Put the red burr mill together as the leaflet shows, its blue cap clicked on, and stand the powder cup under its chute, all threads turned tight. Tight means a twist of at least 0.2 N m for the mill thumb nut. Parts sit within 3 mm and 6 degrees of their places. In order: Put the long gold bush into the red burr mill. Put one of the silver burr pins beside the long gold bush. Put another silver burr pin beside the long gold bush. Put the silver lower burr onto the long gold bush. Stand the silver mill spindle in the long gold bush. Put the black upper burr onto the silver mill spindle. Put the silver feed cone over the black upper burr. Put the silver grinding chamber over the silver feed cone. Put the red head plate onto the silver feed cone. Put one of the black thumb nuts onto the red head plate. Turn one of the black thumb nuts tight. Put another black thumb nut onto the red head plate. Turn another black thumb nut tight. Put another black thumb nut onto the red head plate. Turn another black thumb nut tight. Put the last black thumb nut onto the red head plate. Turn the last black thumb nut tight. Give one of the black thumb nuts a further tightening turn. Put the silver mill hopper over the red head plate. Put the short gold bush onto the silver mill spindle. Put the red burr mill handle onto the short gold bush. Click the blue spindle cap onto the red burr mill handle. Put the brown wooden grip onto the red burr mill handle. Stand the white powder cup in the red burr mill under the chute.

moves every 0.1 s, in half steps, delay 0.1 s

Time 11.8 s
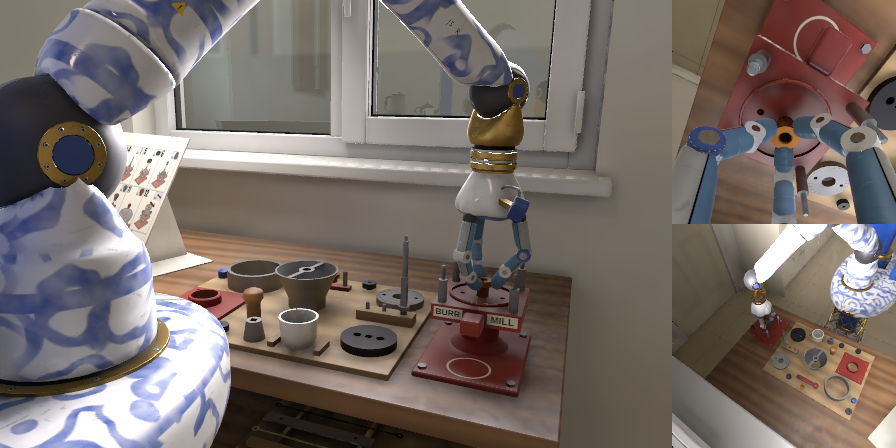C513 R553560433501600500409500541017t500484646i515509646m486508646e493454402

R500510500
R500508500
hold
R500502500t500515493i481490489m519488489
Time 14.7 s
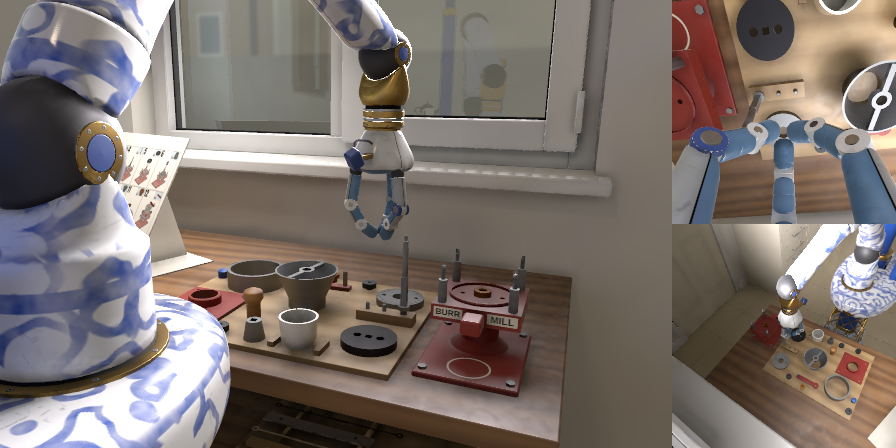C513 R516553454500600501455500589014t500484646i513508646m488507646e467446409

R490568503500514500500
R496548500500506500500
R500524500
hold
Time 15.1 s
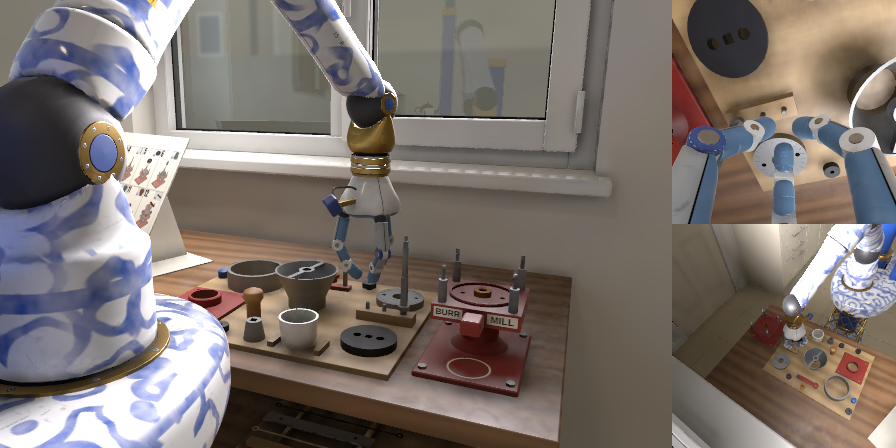C513 R514566455500600500464500593017t500483646i515509646m486508646e469451414

R500500498
hold
R500502500
R502514500
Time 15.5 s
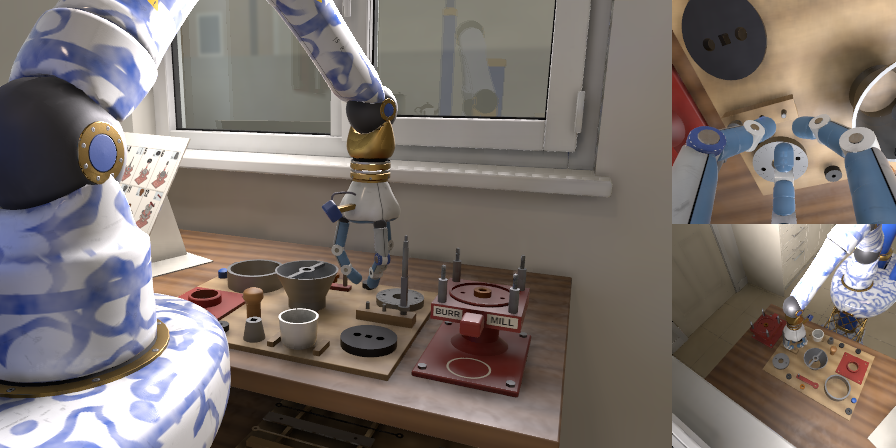C513 R514567455500600500464500593017t500483646i515509646m486508646e469451414

R502528500
R500536500
R498536500
R500528500
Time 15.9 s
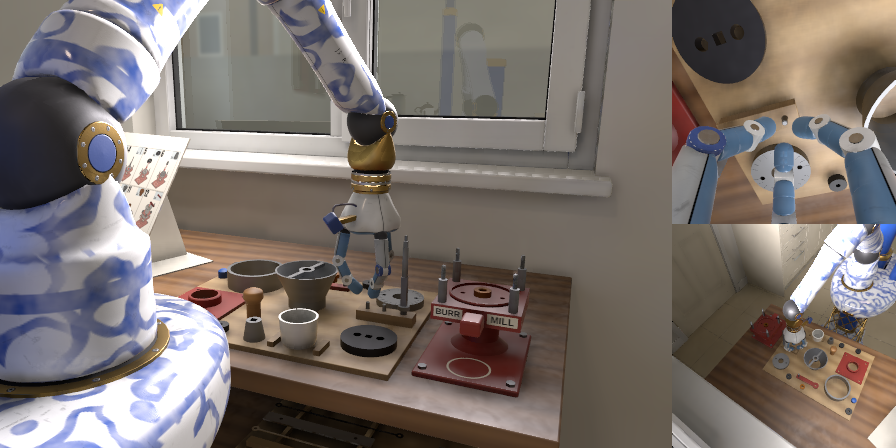C513 R515573455500600500464500593017t500483646i515509646m486508646e471454417

R500520500
R500510500
hold
hold
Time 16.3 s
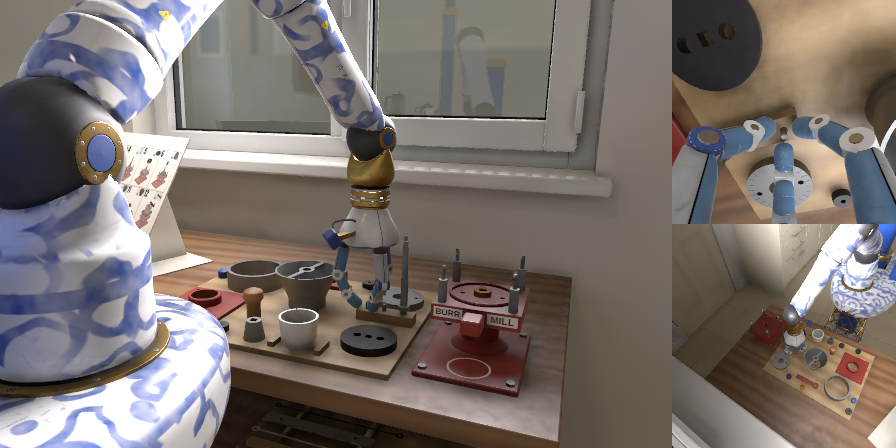C513 R515577455501600500464500593017t500483646i515509646m486508646e472456418

Rt500505500i496498500m504498500
hold
Rm500501500
Rt500505500i496497500m499500499
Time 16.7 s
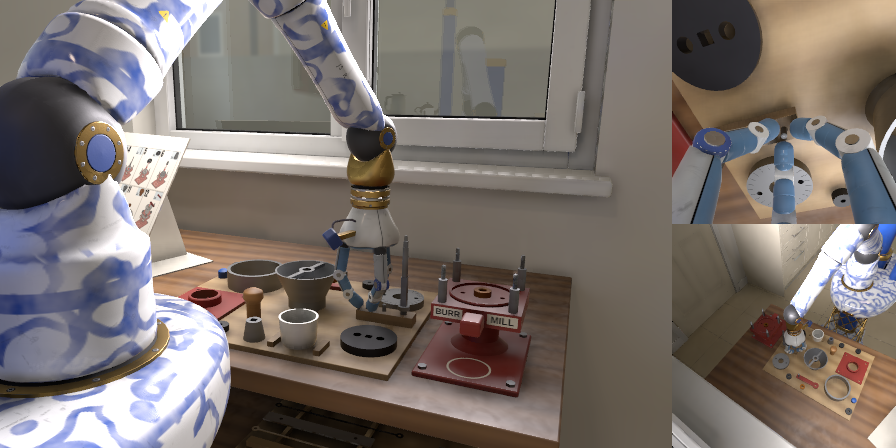C513 R515577455501600500464500593011t500488646i511507647m487508647e472456418

Rt500505500i496497500
Ri496497500
Rt500505500i496497500
Rt500503499i496498498m503498499
Rt500507495i490494493m509495495
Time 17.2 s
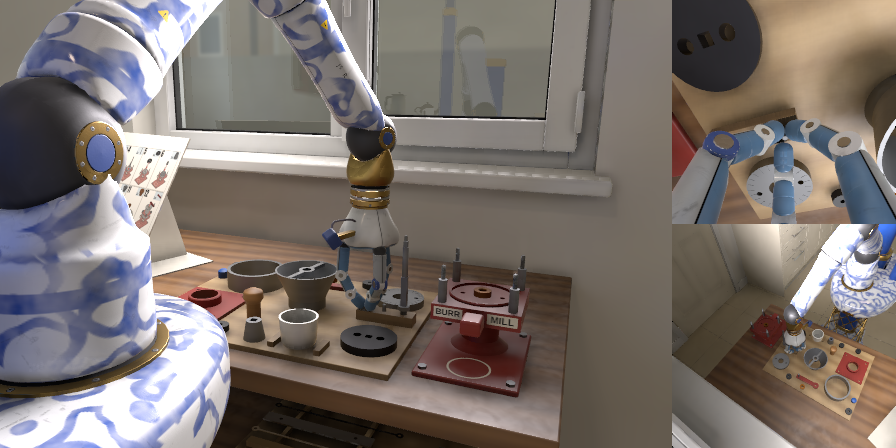C513 R514576455500600500464500593007t500492647i508505647m486508646e472456418

Rt500512492i485491489m515492492
Ri485491489m513493492
Rm510494494
Ri486492491
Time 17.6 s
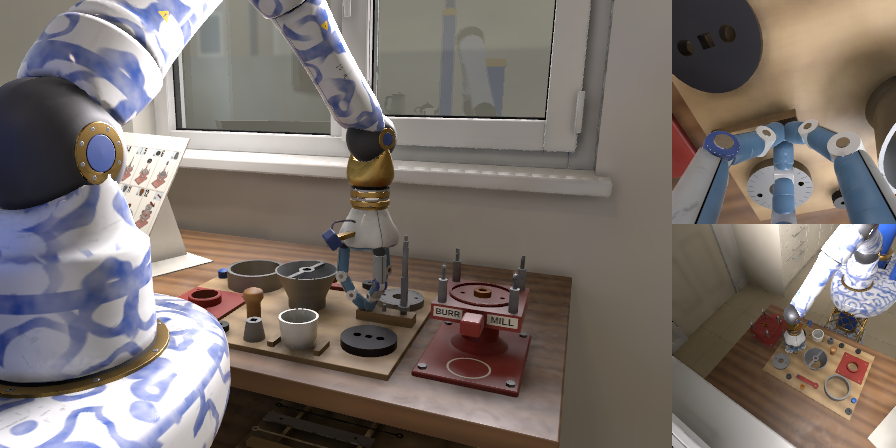C513 R514577455500600500464500593000t500493646i506503645m491505644e472456418

hold
hold
R502476502
R502448500502498500500
R504420496502494500500
